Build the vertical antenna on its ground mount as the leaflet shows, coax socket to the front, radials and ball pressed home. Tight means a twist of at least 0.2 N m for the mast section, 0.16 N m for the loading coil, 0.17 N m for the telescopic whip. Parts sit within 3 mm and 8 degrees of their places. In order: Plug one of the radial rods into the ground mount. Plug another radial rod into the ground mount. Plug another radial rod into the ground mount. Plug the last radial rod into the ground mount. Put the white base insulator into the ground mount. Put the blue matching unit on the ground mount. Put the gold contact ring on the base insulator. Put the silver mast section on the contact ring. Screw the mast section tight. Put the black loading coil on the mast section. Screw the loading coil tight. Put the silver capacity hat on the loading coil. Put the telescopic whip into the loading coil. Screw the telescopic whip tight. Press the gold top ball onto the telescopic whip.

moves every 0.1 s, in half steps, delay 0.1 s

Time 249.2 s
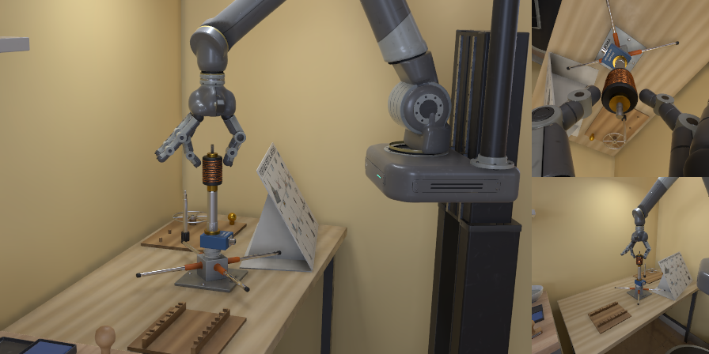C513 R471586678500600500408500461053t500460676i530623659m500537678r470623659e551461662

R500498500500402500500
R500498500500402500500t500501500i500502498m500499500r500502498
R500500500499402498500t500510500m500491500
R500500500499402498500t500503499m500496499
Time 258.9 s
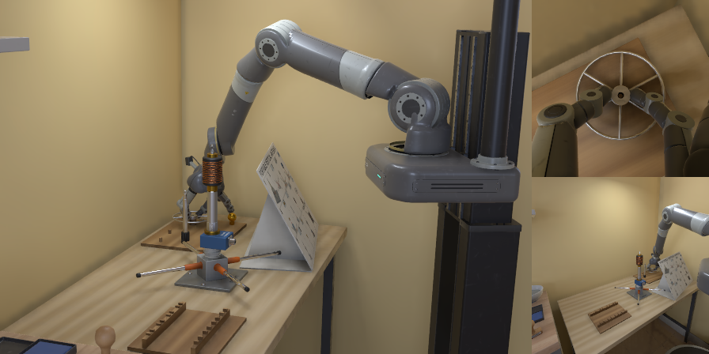C513 R449652788467588534573500568024t500476677i530622660m500523679r470624657e511519710

Rt500520491i500492506r500492506
Rt500521492i500492506m500468486r500492506
Rt500520492i500492505r500492506
Ri500492505r500492505
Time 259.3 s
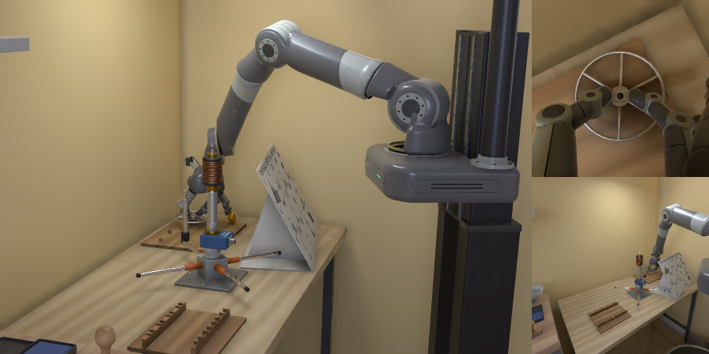C513 R449652788468588534573500568022t500476675i530612667m500521678r470613666e511519710

R502498499i500492505r500492505
R502480499i500492505r500492505
R500458500500498500500i500492505r500492505
R502438495499496498500i500494503m500468485r500492505
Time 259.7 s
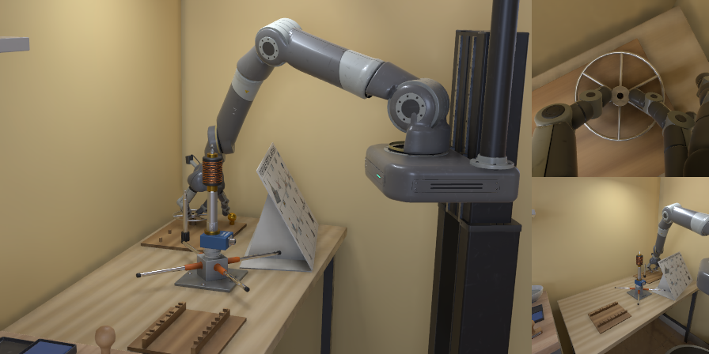C513 R449649788468588534573500568022t500476675i530603672m500521678r470605671e511518710

R503428485498492496500i500496502r500492504
R505414470498486496500
R507398462498482496500i500497501
R509390457496480497500r500497501
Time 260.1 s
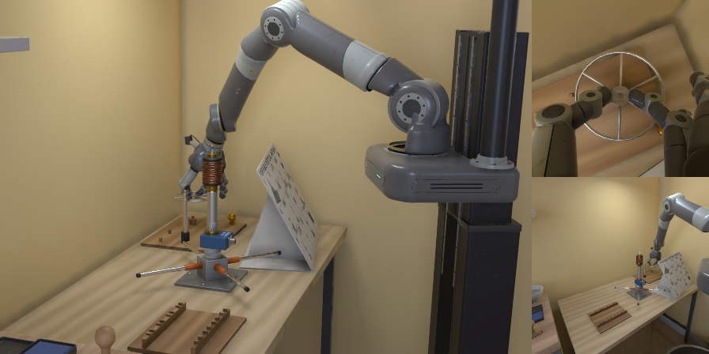C513 R450629783466589530566499576022t500476675i530598675m500521678r470596676e516501702

R510388454495478496500
R510386454497478495500i500498501
R510386454498478496500
R509388452496476497500
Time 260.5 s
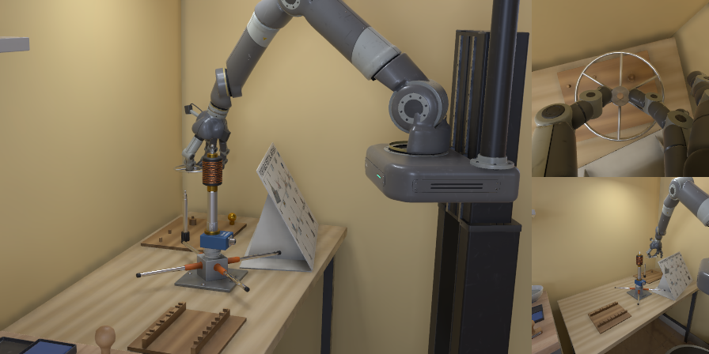C513 R452604772463590523552499585022t500476675i530595676m500521678r470594676e526483693

R510388454496476497500
R509392445496476497500
R513398434496476497500
R517412421496474497500
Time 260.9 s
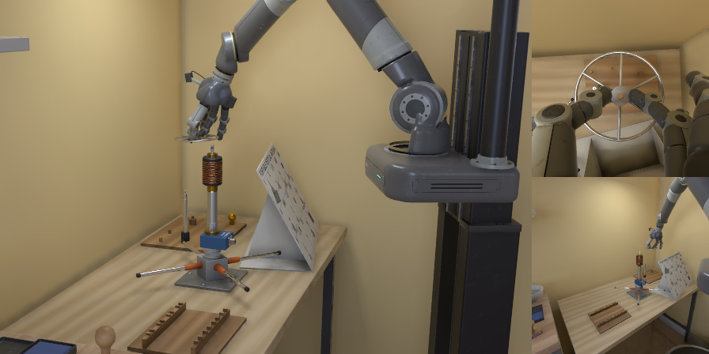C513 R455580759461591515536500593022t500476675i530594677m500521678r470594676e540470685

R518426409497474499500
R518440398497474499500
R521454389497472499500
R522470384498474501500
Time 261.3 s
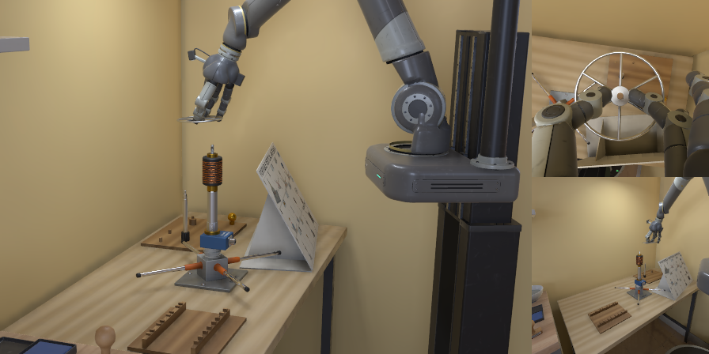C513 R460567737458591506516501599022t500476675i530594677m500521678r470594676e556460676

R523482381498476501500
R522490380498476501500
R522496380499476503500
R522500380499476503500
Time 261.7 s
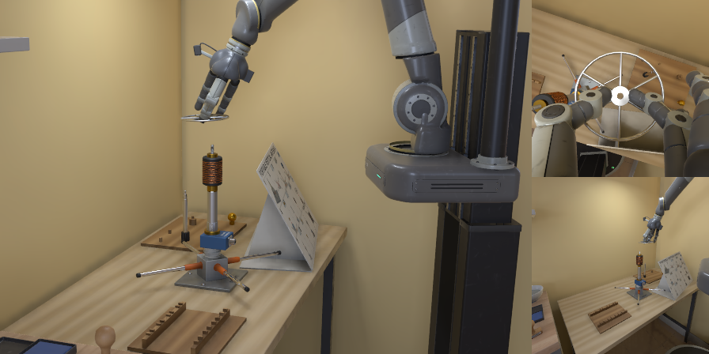C513 R465564714456590500500501600022t500476675i530594677m500521678r470594676e568456671

R523500381499478503500
R522500389497480504500
R520502401497480504500
R514512425498486501500
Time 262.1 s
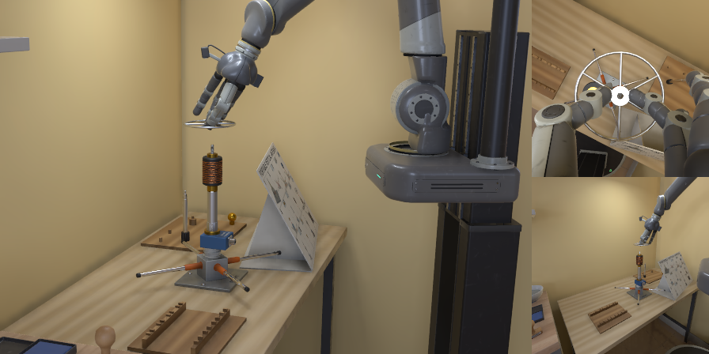C513 R470564689454588492484500599022t500476675i530594677m500521678r470594676e581454667

R509524448498490501500
R505532475
R502534492
R499520498
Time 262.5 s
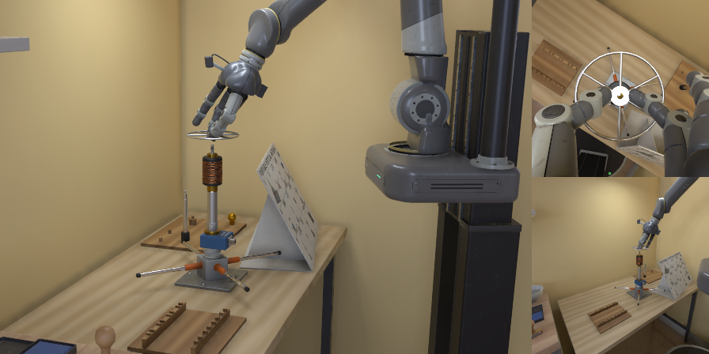C513 R472570679454588489478501598022t500476675i530594677m500521678r470594676e583453666

R500506500
hold
hold
R500502500
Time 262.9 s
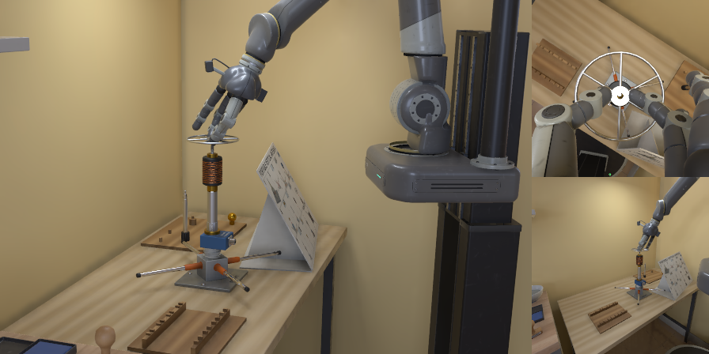C513 R472572679454588489478501598022t500476675i530594677m500521678r470594676e582453666

R499504498502502499500
R499504498503502501500
R501506497503502501500
R502510499
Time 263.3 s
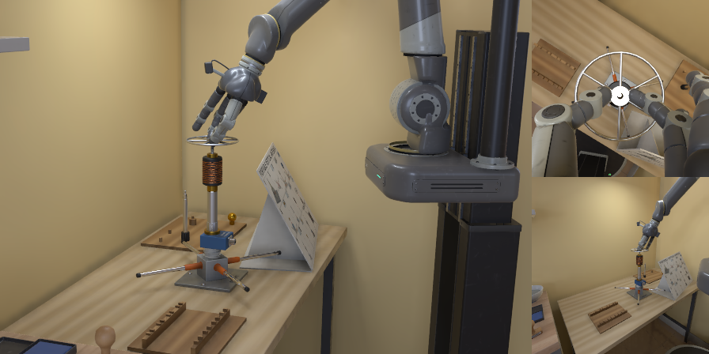C513 R472573679454588491479500598022t500476675i530594677m500521678r470594676e581454666

R500510500
R498510501
R501510502
R501510502
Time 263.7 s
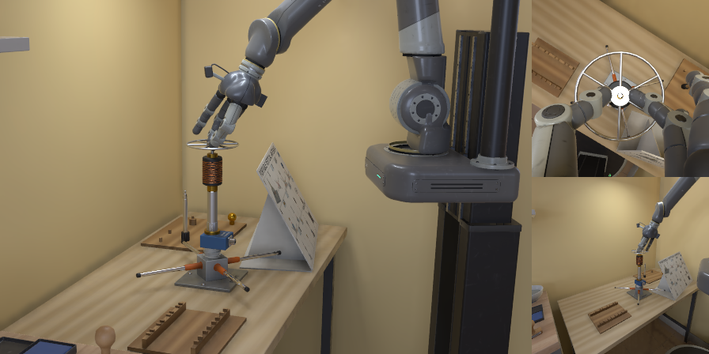C513 R472575679454588491479499598021t500476675i530594677m500521678r470594676e580454666

R500510500
R500510500
R500510500
R500510500
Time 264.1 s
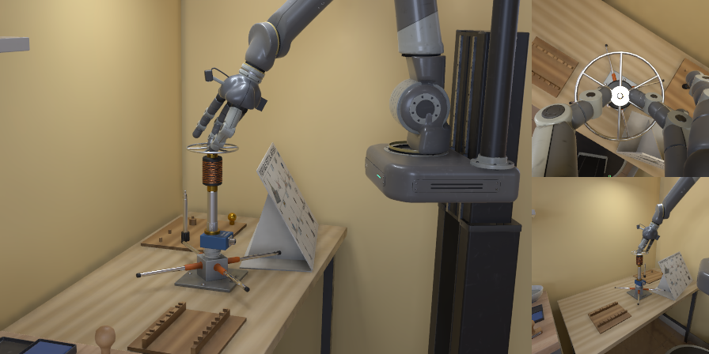C513 R472578679454588491480499598021t500476675i530594677m500521678r470594676e578454666

R500510500
R500510500
hold
R502502499
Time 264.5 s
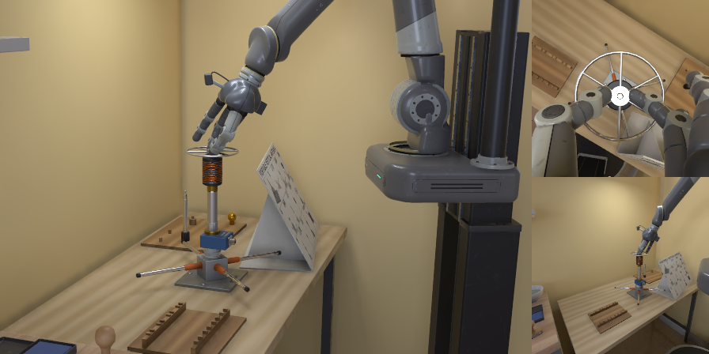C513 R472579679454588491479499598021t500476675i530594677m500521678r470594676e576454666

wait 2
Rt500510497m500483494
R500500500499502498500t500499500m500499500
Rt500498500m500501500
Rt500497500m500502500
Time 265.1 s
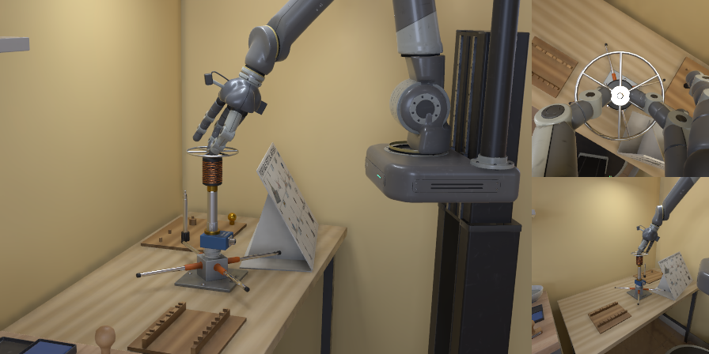C513 R472579679454588491480500598024t500475676i530594677m500522678r470594676e577454666

Rt500497500m500503500
Rt500494500i500509496m500507500r500509496
Rt500493500i500517491m500508499r500519489
Rt500493500i500517490m500505500r500520489
R500496500t500498500i500515490r500518488
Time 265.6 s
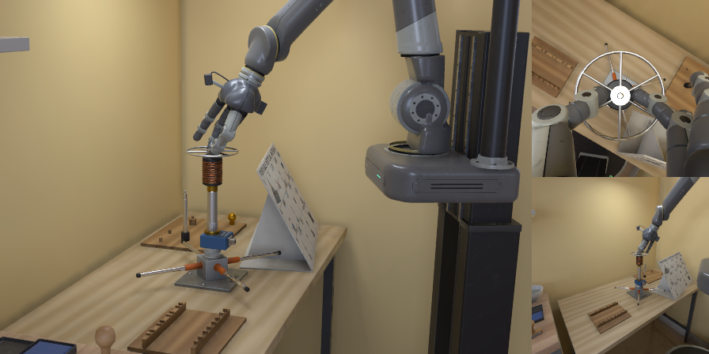C513 R472579679454588491480500598036t500469676i530602673m500529678r470602673e576454666

R500478500i500514490r500513491
R501460502t500504500i500513490m500496500r500510492
R497454511t500505500m500494500
R490458528503498496500i500504496
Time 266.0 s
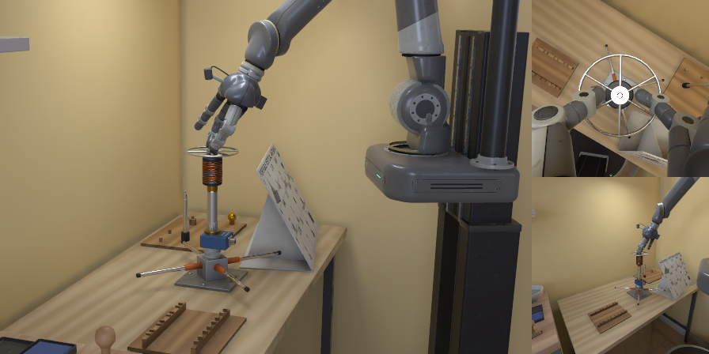C513 R472575679454588491480500598040t500467676i530621661m500530678r470622660e580454666

R476472558504494491500t500505500m500495500
R468488585506492486500t500504500m500496500
R462502604507490483500t500501500m500499500
R460510612507490483500t500505499i500503498m500491498r500499501
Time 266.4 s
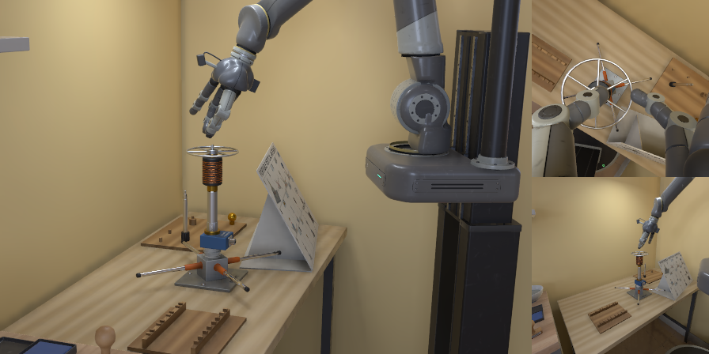C513 R468568691460591492477498597028t500473676i530621660m500524678r470624657e575454667

R461526611508490480500t500502500i500504496m500499500r500500499
R462544604508488480500t500505499i500503497m500492498r500499501
R464562598507488483500t500501501i500502498m500503501r500501499
R465572593507488483500r500504496
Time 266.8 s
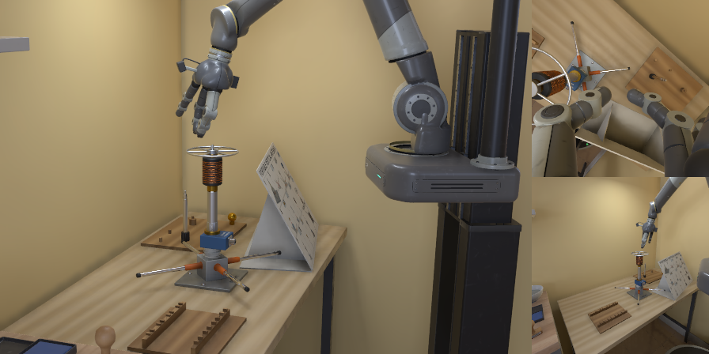C513 R459574715475597494468497595020t500476675i530623658m500519677r470622659e551462673

R469578587507490483500i500501499r500503497
R471584581507490483500
R470586577507490483500r500503497
R473586573506490486500
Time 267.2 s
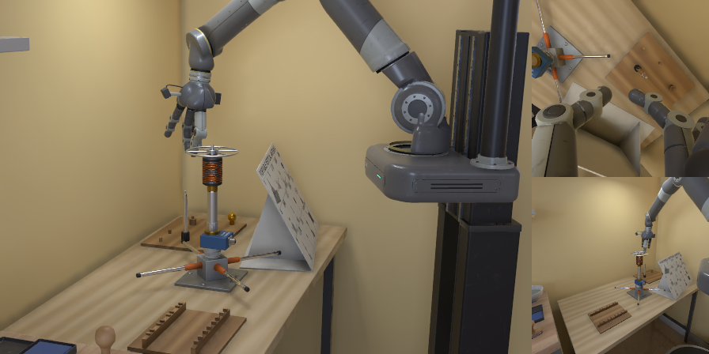C513 R452591735489599496459499591022t500476676i530624657m500522678r470622659e529478684

R478578557505492488500
R485568540505494493500
R492554520
R497542506503500501500
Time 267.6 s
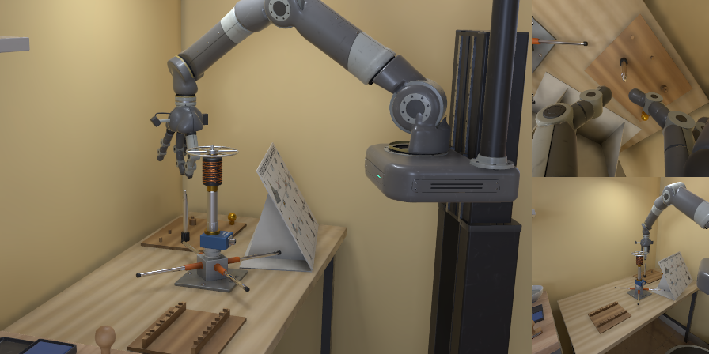C513 R447611748500600499453501588022t500476676i530625657m500522678r470622659e514497693

R500522500
R499506498
hold
hold
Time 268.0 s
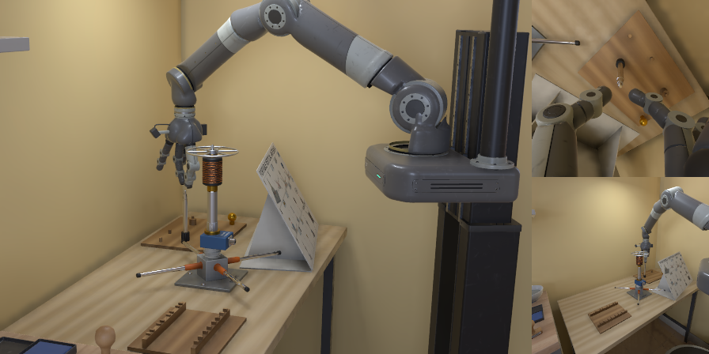C513 R447615749500600500453500588022t500476676i530625657m500522678r470622659e513499694

R500520500
R500544500
R498558501
R497562499
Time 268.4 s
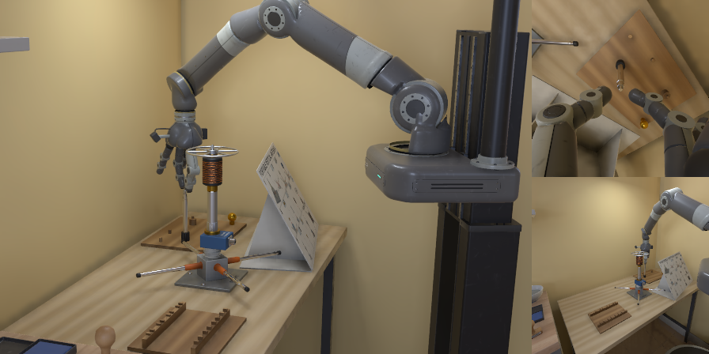C513 R447621749500600500453500588022t500476676i530625657m500522678r470622659e511503695

R499564498
R500562500
R500554500
R500546500t500505500m500495500r500503497
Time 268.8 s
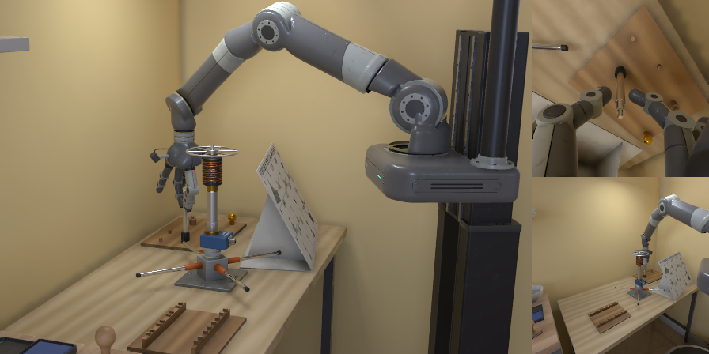C513 R446635749500600500453501588022t500476676i530625657m500522678r470622659e508510697

R500538500t500506500
R500530500m500494500
R500516500t500506500m500494500r500503497
Rt500506500m500494500
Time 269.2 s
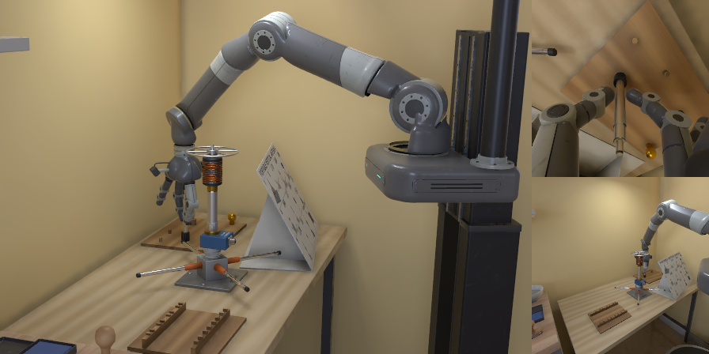C513 R446643749500600500453500588013t500481676i530625657m500517678r470621660e507514698

Rt500501499m500499499
Rt500511495i500497503m500483492r500502498
Rt500521489i500493506m500467482r500498501
R500500500500498500500t500529484i500493506m500457473r500495504
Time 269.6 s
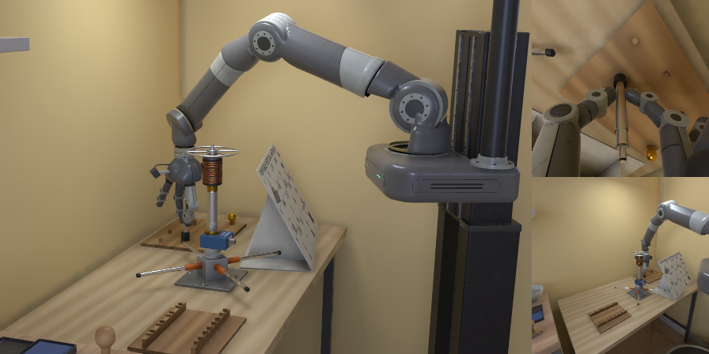C513 R446643749500600500453500588009t500483676i530624657m500515678r470621661e507514698

Rt500528485i500492506m500458474r500493505
Ri500492506r500495504
R500496500i500492506r500497502
R500478500i500492505r500499500
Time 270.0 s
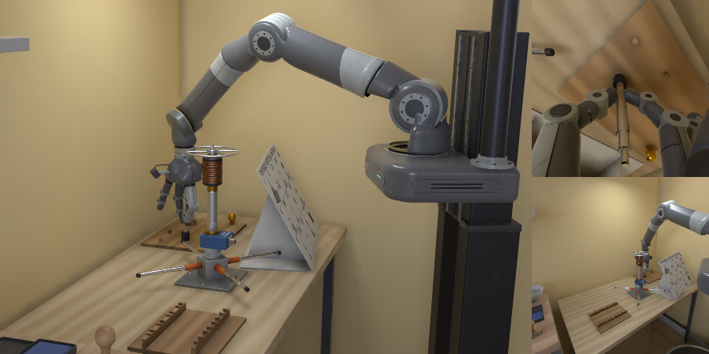C513 R446643749500600500452500588006t500485675i530614665m500514677r470609670e507514698

R502458499500498500500i500492505
R504442491500488500500i500492505r500501499
R505432484500472500500i500492505
R508416473499448498500i500492505
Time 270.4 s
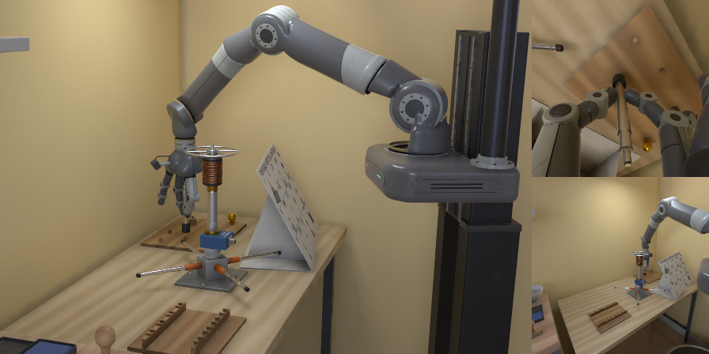C513 R447635748499600500449500586006t500485675i530606671m500514677r470603673e509509697

R513402464498428496500
R516394458499418498500
R517392455497414499500
R514390454496412497500i500500499
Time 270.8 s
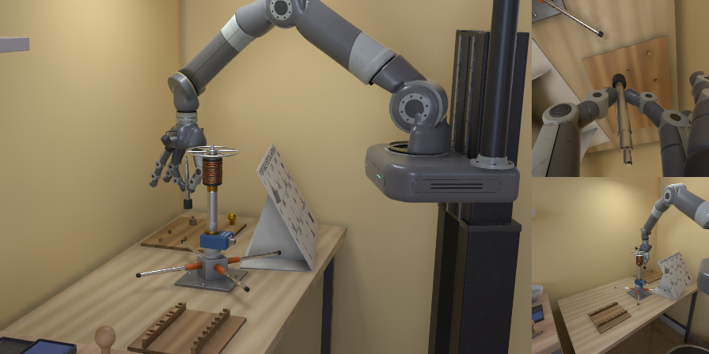C513 R450612739499600500410500543006t500485675i530598676m500514677r470603673e522488693

R514390454498412496500
R514390454498412496500
R516390453496412497500i500497501
R516390453496412497500
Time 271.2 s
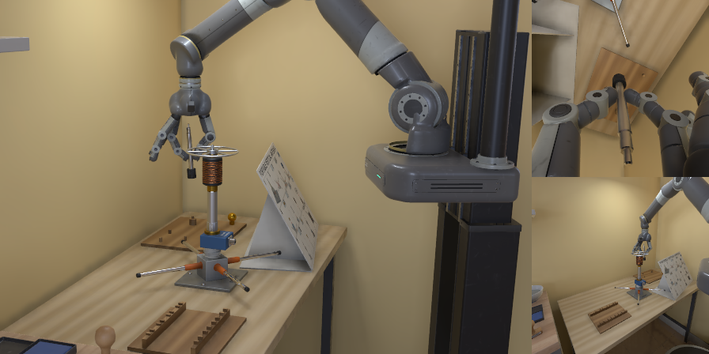C513 R453587729501600499403500476006t500485675i530598675m500514677r470603673e535475689

R517392450497410499500
R518398445497408499500
R520406440496408497500
R522418430496406497500
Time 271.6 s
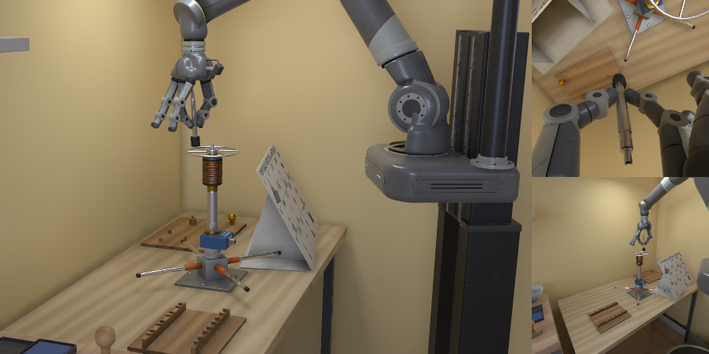C513 R458564717501600498442499419006t500485675i530595676m500514677r470603673e547466685

R525432419496406500500
R530454407496408500500
R534474398497410499500
R533488396497416499500
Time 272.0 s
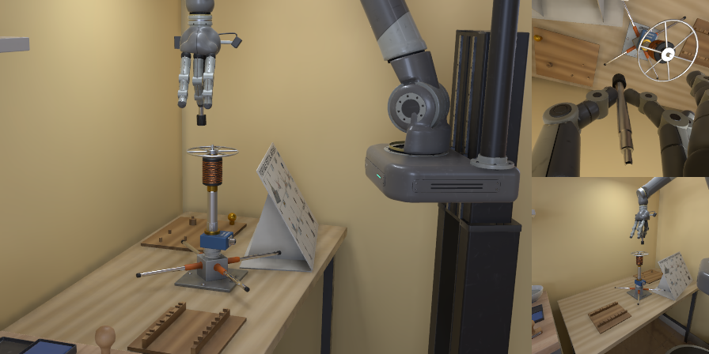C513 R463552702502600497501497400006t500485675i530595676m500514677r470603673e555461680

R531498404496426500500
R522512427496444500500
R514524454497464499500
R507534476497480499500
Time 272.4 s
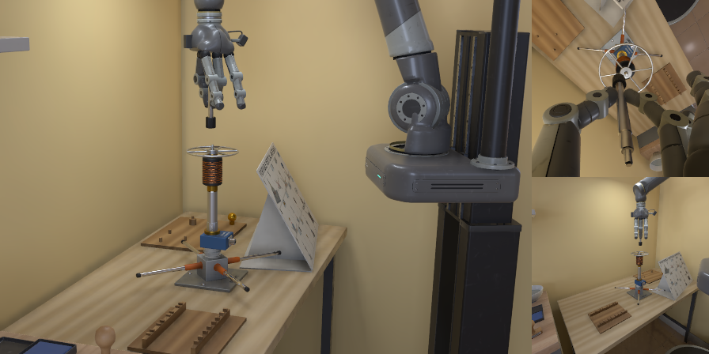C513 R470551682502600497554496416006t500485675i530595676m500514677r470603673e563457674

R502534490
R502520499
R501506502
hold
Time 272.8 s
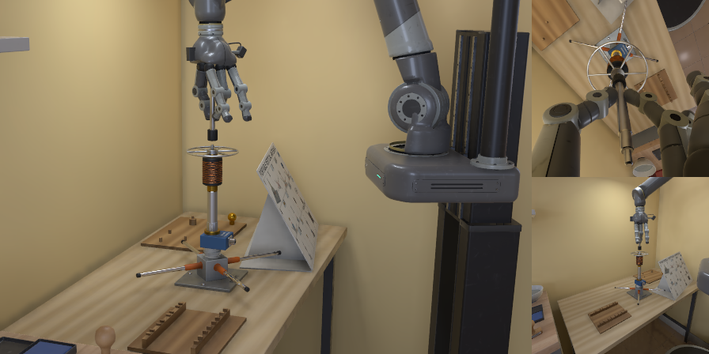C513 R471558678503600496561495421006t500485675i530595676m500514677r470603673e562458674

hold
R500500500
R500504500497500499500
R499508503
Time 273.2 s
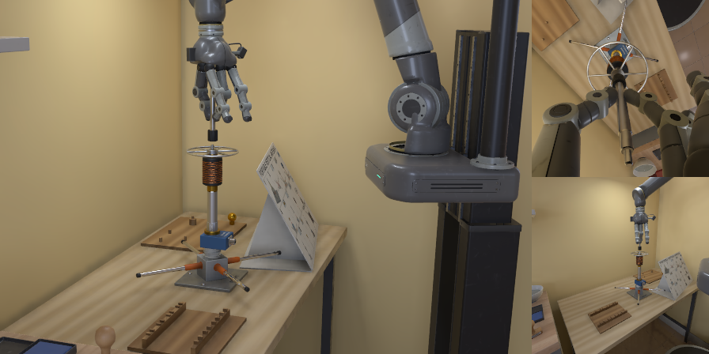C513 R471558678503600496561495421006t500485675i530595676m500514677r470603673e562458674

R499510503
R500510500
R500508500
R500508500
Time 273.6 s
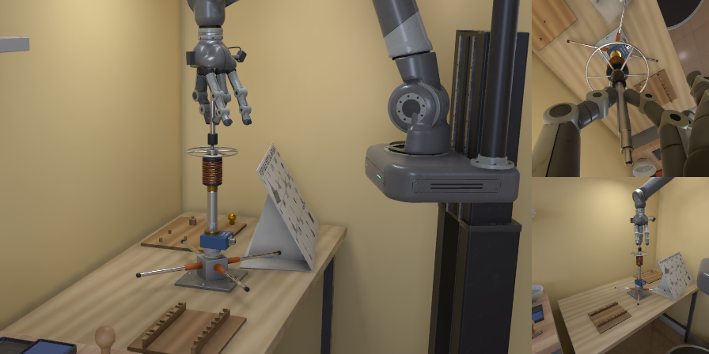C513 R471560679504600495561494421006t500485675i530595676m500514677r470603673e561458674

R500510500
R500508500
R500504500
hold
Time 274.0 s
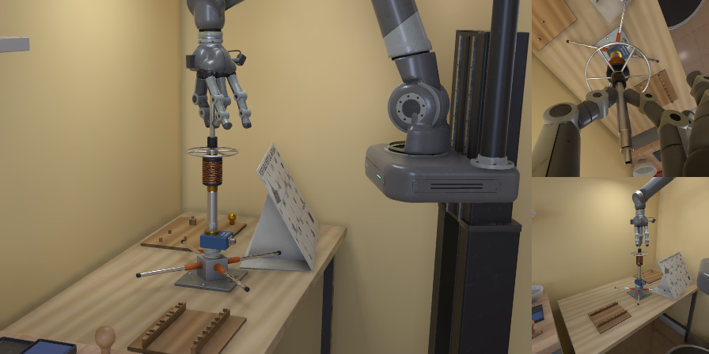C513 R471562679503600495561494421006t500485675i530595676m500514677r470603673e561458675

hold
R502502499498542501500t500524488m500461477
R502502499498582501500t500519491i500499501m500468482r500504497
R504502498500594500500t500515494m500473487
R504502498500594500500t500513495i500499500m500477489
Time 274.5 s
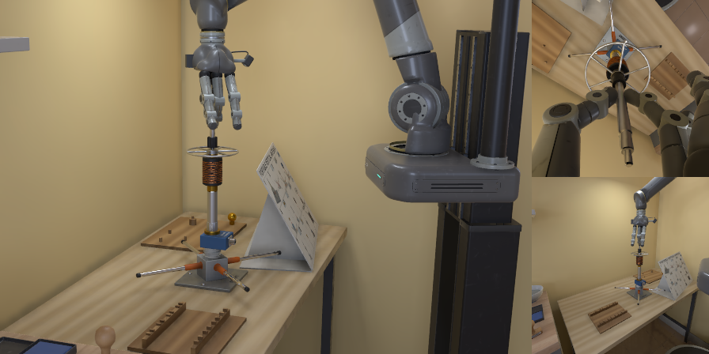C513 R471562679501600494525494403006t500485675i530595676m500514677r470602674e562458674

R504502498500594500500t500511496m500479491
R502502499500592500500t500510496m500481492
R501502497500592500500i500501500m500482492
R501502497500590500500t500509497m500483493r500507496
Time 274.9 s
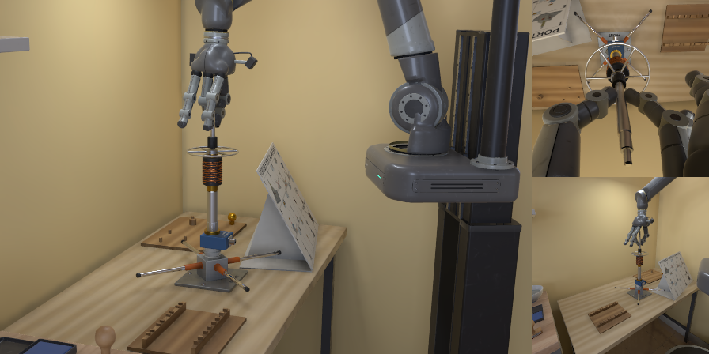C513 R471562678496600495455494411007t500484675i530593676m500514678r470601675e565457671

R501502497500588500500
R502502499500588500500t500509497m500484493
R501502497500588500500
R501502497500588500500
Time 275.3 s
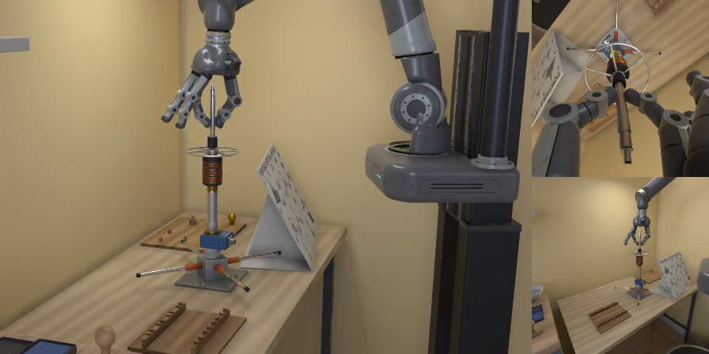C513 R471562678494600498408494460007t500484675i530594677m500514678r470606671e566456669

R501502497498588501500t500508497
R501502497498588501500m500484493
R499502498500588500500
R499502498500588500500
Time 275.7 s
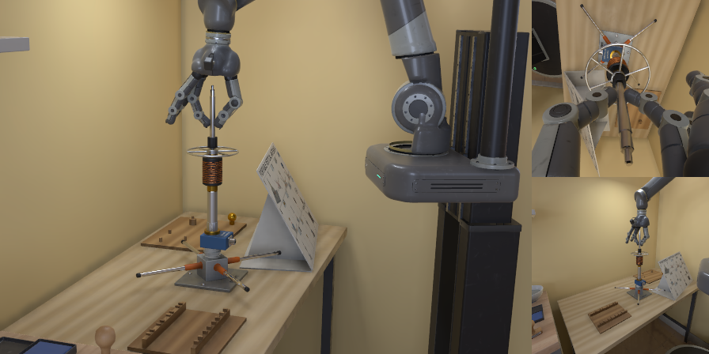C513 R471562678494600502404494527007t500484675i530594677m500515678r470607671e566456668

R499502498500588500500
R500502500500590500500
R499502498500592500500
R499502498500592500500
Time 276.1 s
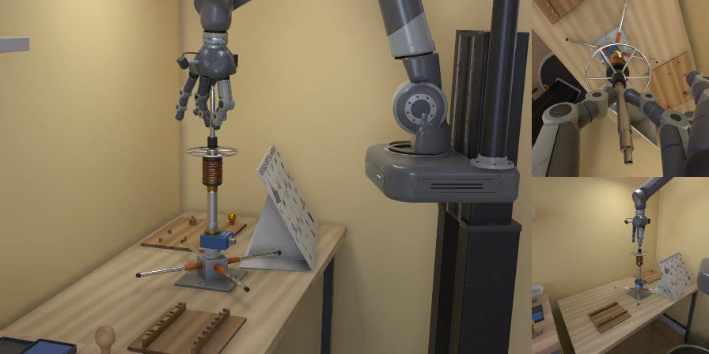C513 R471562678497600506451494587007t500484675i530594677m500515678r470607671e564457666

R500502500500594500500
R500502500500596500500
R500502500500598500500
R500502500500600500500
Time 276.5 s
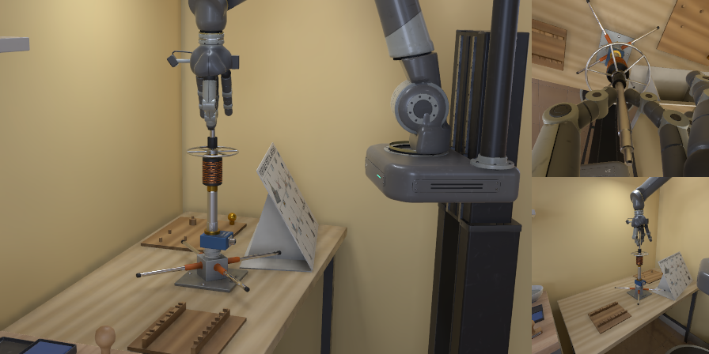C513 R470562678501600506514494599007t500484675i530594677m500515678r470607671e562457666

R500502500500602500500e484506504
R500502500500604500500
R501502502500606500500
R501502502500606500500
